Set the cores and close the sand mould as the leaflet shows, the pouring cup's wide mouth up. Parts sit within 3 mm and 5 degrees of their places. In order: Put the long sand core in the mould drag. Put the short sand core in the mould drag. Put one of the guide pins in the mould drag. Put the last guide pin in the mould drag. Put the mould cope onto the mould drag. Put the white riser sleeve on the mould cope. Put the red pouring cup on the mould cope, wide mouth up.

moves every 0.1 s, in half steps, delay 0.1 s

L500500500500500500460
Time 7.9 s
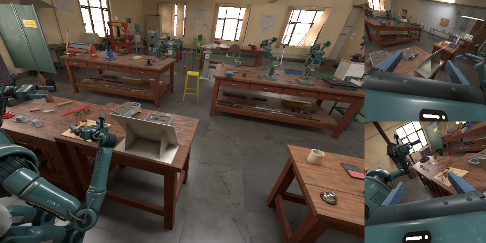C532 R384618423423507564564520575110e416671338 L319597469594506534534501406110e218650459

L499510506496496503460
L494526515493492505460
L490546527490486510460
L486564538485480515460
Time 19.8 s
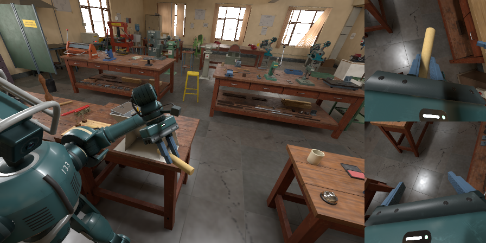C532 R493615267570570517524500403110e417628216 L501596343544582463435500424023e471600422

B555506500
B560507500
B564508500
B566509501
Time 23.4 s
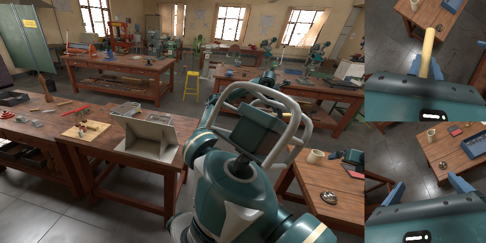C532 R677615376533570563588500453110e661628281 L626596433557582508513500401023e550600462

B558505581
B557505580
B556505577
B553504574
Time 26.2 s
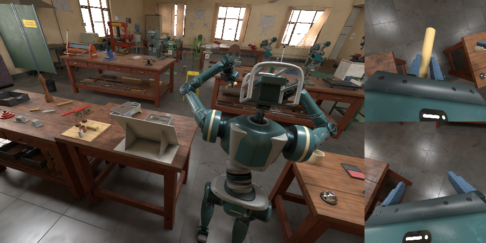C532 R669615529484570570597500522110e718628451 L593596538538582543575500434023e514600509

B554502501
B559502501
B562502502
B565502502
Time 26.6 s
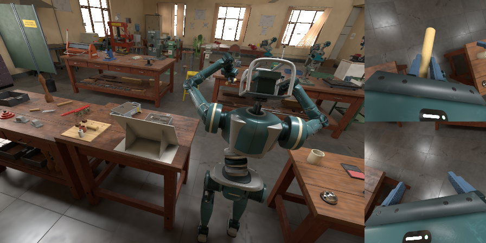C532 R675615553484570570597500523110e724628474 L599596562538582543575500434023e520600531

B567502502
B569502501
B571502501
B572502502
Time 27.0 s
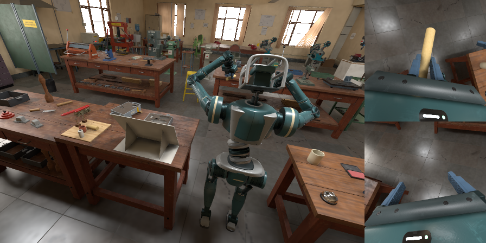C532 R682615582483570570597500523110e732628503 L606596591538582543576500434023e527600559

B573503502
B572503501
B571502501
B570502502
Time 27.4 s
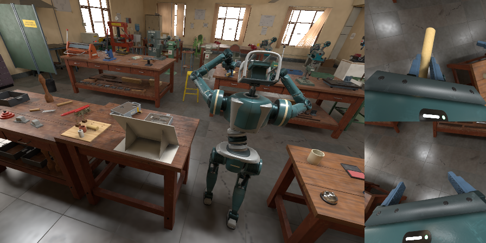C532 R689615613483570570597500524110e739628535 L613596622538582543576500435023e534600590

B568502502
B565502502
B562502501
B559502501
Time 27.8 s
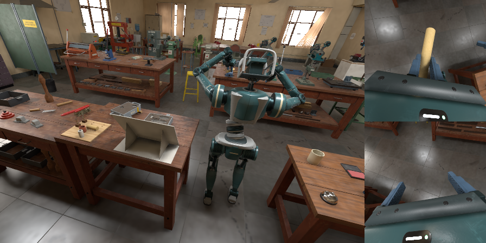C532 R696615643483570569597500524110e746628565 L620596650537582543576500435023e541600619

B555502501
B550502501
B545502501
B540501501
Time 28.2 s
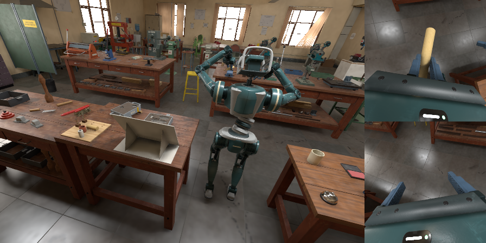C532 R701615666482570569597500525110e752628589 L625596673537582543576500435023e546600642

B534501501
B528501501
B523501501
B517500500
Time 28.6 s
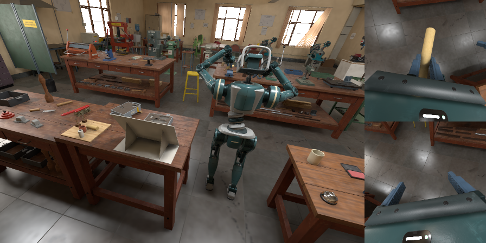C532 R704615681482570569597500525110e756628607 L628596688537582544577500436023e550600659

B510500500
hold
B502500504
B504500510
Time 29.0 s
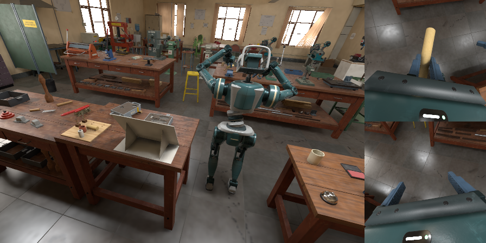C532 R705615683482570569597500525110e757628609 L629596690537582544577500436023e551600662

B508500517
B511499524
B514499530
B517499536
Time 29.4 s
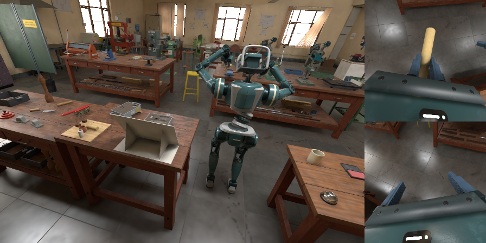C532 R699615691478570568595500531110e756628618 L622596693534582546580500440023e547600660

B520499543
B522499549
B525499554
B527499558
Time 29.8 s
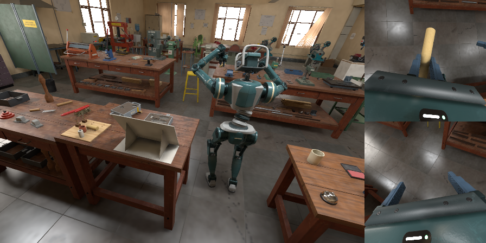C532 R684615707469570565590500543110e751628641 L608596699528582550588500452023e539600656

B529499563
B531499568
B533499572
B534500575
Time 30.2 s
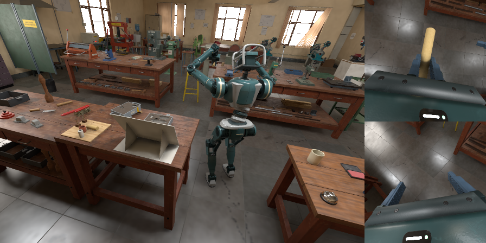C532 R659615727457570557580500560110e738628674 L586596704517582555595500470023e527600649

B536500577
B537499580
B537499582
B538500583
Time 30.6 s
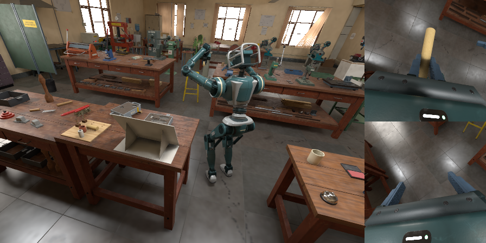C532 R624615744444570545563500578110e714628710 L558596704504582557600500494023e514600637

B539500583
B539500584
B538499584
B537499583
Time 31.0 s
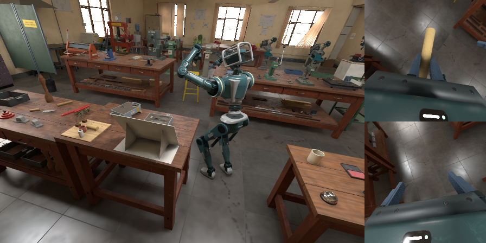C532 R583615752435570529541500591110e679628742 L530596697489582556598500519023e505600620

B537500581
B536500578
B535499576
B534499573
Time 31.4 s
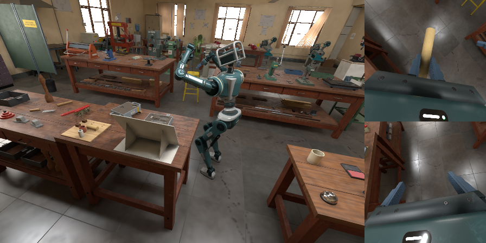C532 R544615749430570513518500598110e638628763 L505596683476582552590500543023e499600602

B532499570
B530499566
B528499561
B526499556
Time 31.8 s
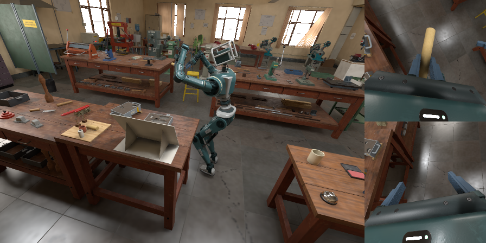C532 R511615740429570498497500600110e599628774 L488596667466582546579500561023e499600586

B523499551
B521499545
B518499539
B515499533
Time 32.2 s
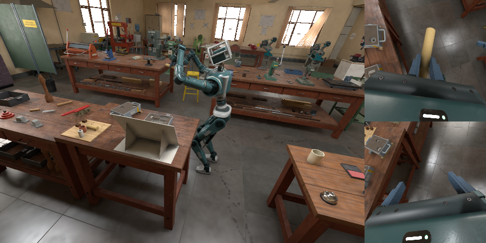C532 R490615729430570487482500598110e570628775 L477596653459582540570500572023e500600575

B512500527
B509500520
B506499514
B503499507
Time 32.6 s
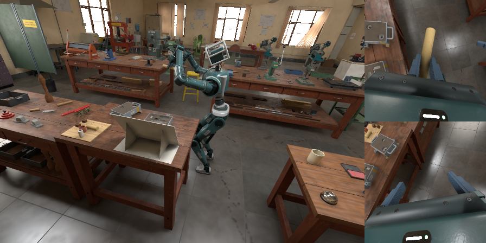C532 R480615722431570482475500597110e554628774 L473596646456582537564500577023e502600569

hold
hold
hold
hold
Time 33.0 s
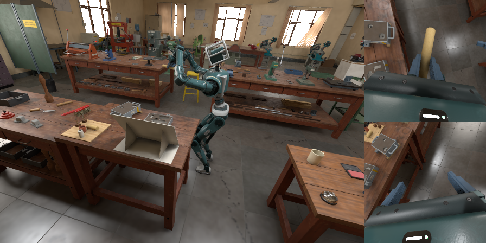C532 R479615721431570481474500597110e552628774 L473596645456582536563500577023e502600568

L487520477500494500500
L474542452500490500500
L464556433500486500500
L460562426500484500500
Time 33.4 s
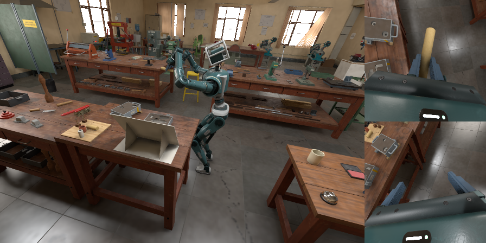C532 R479615722431570481474500597110e552628774 L469602638454582534559500581023e503603563

L460564423500482500500
L460564423500482500500
L461566422500482500500
L463566421500482500500
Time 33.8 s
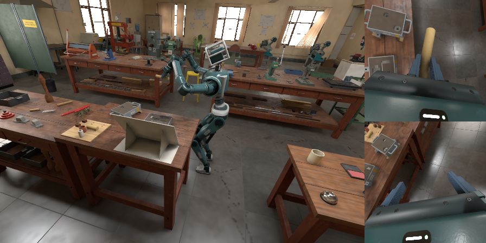C532 R479615722431570481474500597110e552628774 L459616622450582528548499588023e510613551

L469566419498482499500
L473566419498482499500
L480566419499484502500
L487562423499488502500
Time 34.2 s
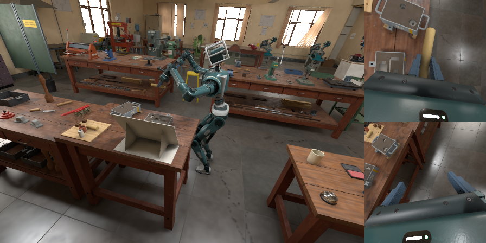C532 R479615722431570481474500597110e552628774 L452633602446582520534500594023e523621538

L494538451500494500500
L497512485
hold
hold
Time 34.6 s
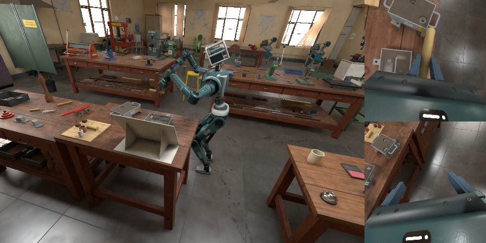C532 R479615722431570481474500597110e552628774 L451638595446582518532500595023e527623534

hold
hold
Re501500498 Le494516503
Le493526505
Le492528507
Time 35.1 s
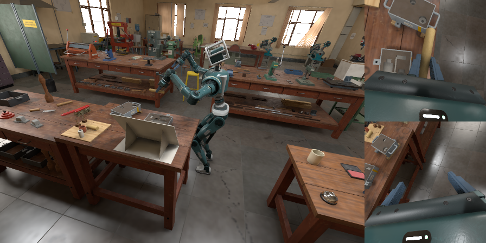C532 R479615722431570481474500597110e552628774 L451638596446582518532500595023e527624535

Le488532509
Le487534511
Le485536515
Le483538518
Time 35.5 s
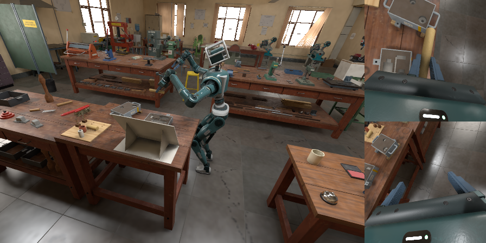C532 R479615722431570481474500597110e552628774 L451638596446582518532500595023e524631537

Le481542522
Le479546527
Le478550532
L500498500e475550539
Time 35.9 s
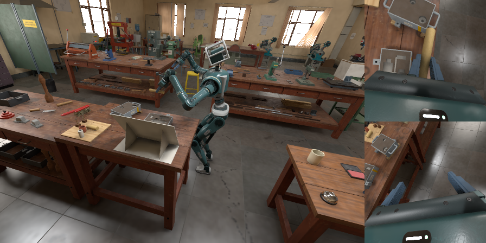C532 R479615722431570481474500597110e552628774 L451638596446582518532500595023e520640542

Le474550543
Le482536533
L500500500499498502500
hold
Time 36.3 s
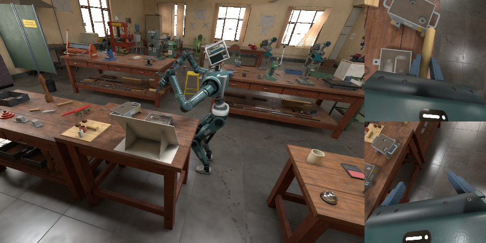C532 R479615722431570481474500597110e552628774 L451638595446582518532500595023e515650550

L500498500500500500500
hold
L500502500
L499524472e536496463
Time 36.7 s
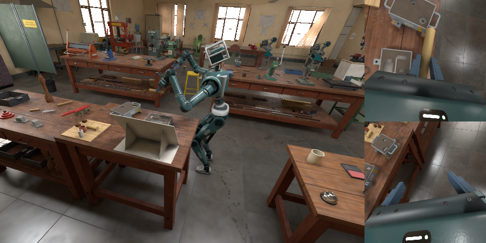C532 R479615722431570481474500597110e552628774 L451638595446582518531500595023e515650550

L500550436500498500500e576486427
L505564416500496500500
L509566416500496500500e588508447
L512564420500496500500e575528470
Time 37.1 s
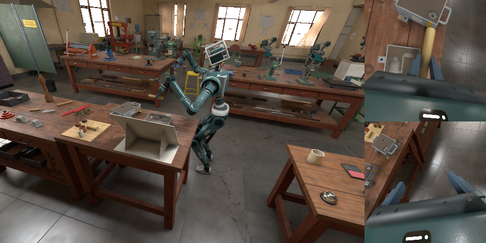C532 R479615721431570481474500597110e552628774 L451649582445582517530500596023e528648538

L514564419500496500500e566544488
L517564418498496499500e560552498
L518564416498494499500
L517566418
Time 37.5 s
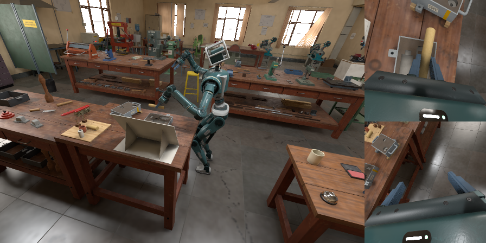C532 R479615722431570481474500597110e552628774 L454663564445582516527500596023e544657535

L517566423498496499500
L513556446498496499500
L507544474500496500500
L501528494
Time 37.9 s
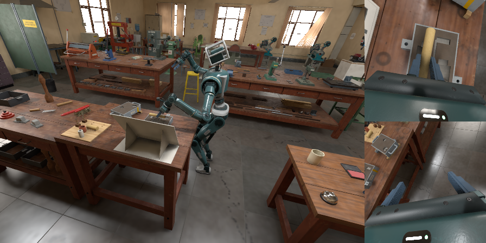C532 R479615721431570481474500597110e552628774 L457676550444582514524500597023e554666537

L500514500
L500506500
hold
hold
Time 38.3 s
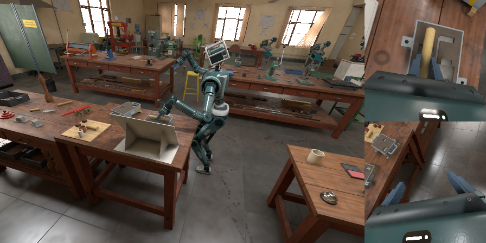C532 R479615722431570481474500597110e552628774 L457679550444582514524500597023e555668538

L509510500500496500500
L519522499
L516524500500498500500
L506520501500498500500
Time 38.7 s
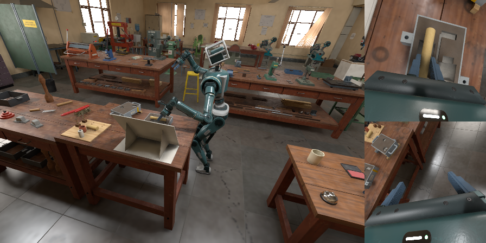C532 R479615722431570481474500597110e552628774 L460682550444582513522500598023e558670539

L502518501
L500518500
L500516500
L500514500
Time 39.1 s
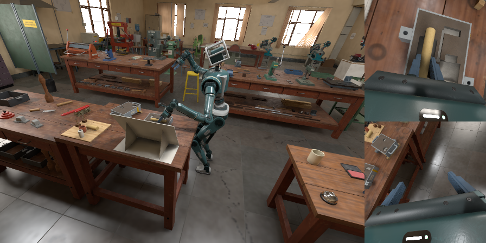C532 R479615722431570481474500597110e552628774 L460686550444582512521500598023e560672540

L500510500
hold
hold
L502502501500500500510
L502502501500500500504
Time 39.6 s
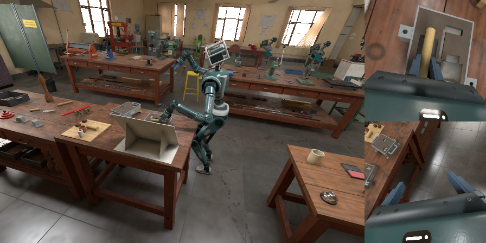C532 R479615722431570481474500597110e552628774 L460688549444582512521500598023e560672540

hold
L501502503
hold
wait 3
L501470503
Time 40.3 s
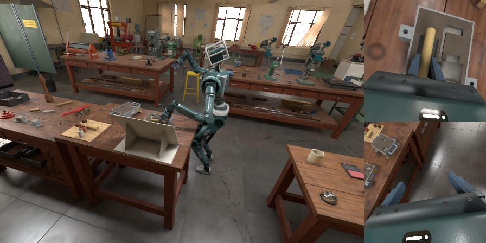C532 R479615722431570481474500597110e552628774 L460688549444582512521501598027e560672540

L501436503
L499408502e467468482
L498402499
L498400499
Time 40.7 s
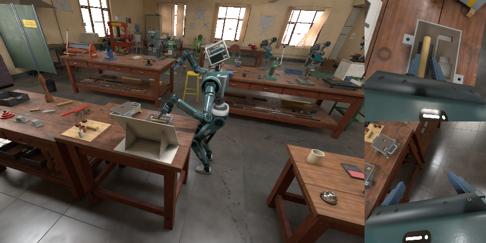C532 R479615722431570481474500597110e552628774 L460673550444582512521500598027e556668538

L498404499
L500422500
L500446500
L499472502
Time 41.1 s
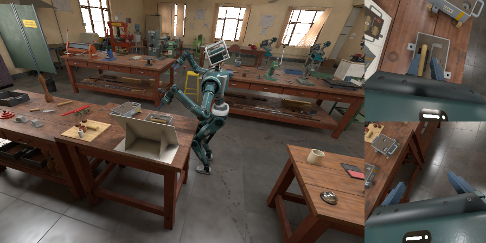C532 R479615722431570481474500597110e552628774 L460654550444582512521500598027e549657533

hold
L498500499
hold
hold
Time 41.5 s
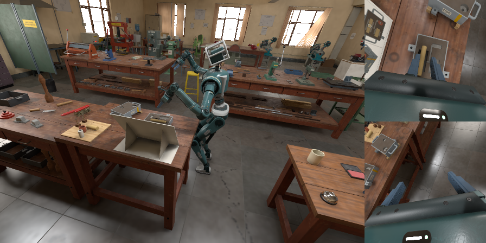C532 R479615722431570481474500597110e552628774 L460652549444582512521500598027e548655532

B504498506
B511496516
B519493529
B526490540
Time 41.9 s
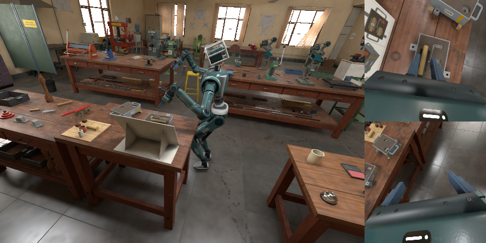C532 R474615720431570479471500596110e548628775 L461652547443582510518500598027e549655532

B533487550
B539486558
B543485565
B547484571
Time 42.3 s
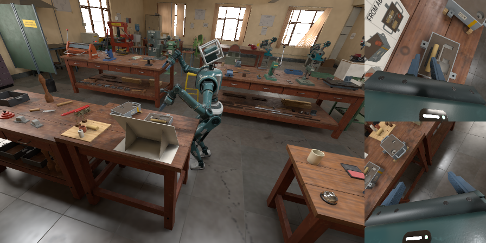C532 R451615709436570468456500590110e518628774 L466652536442582501502500600027e555655535

B550483575
B551482577
B550483576
B549483574
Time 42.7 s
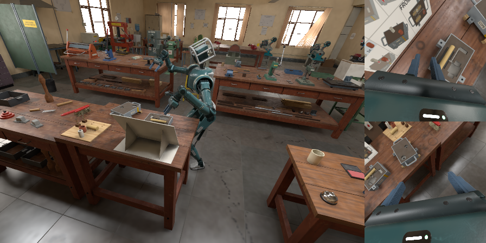C532 R422615686445570455437500577110e473628766 L476652521444582488479500598027e563655541

B547484571
B543485565
B538487558
B532488549
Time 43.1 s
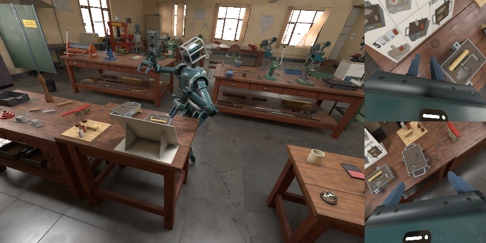C532 R401615660455570444422500562110e433628748 L488652510447582477460500591027e569655548

L502500501 B526490539
B518493528
B511496517
B504498507
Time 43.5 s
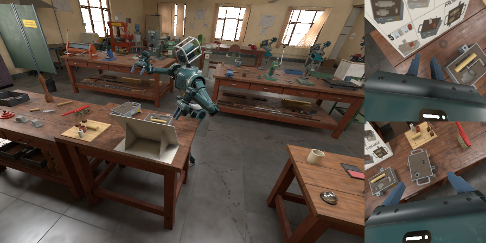C532 R392615645462570440415500553110e412628734 L495652506450582471450500586027e572655552

B501497505
B502493510
B506488519
B508484526
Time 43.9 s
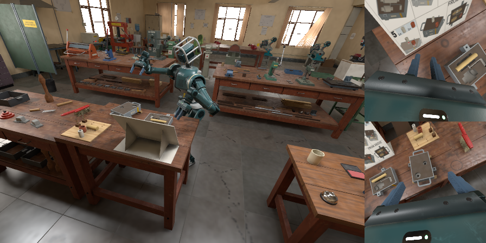C532 R392615643463570438414500551110e408628732 L498652506451582470447500585027e573655554

B510480532
B512476538
B514473544
B515470548
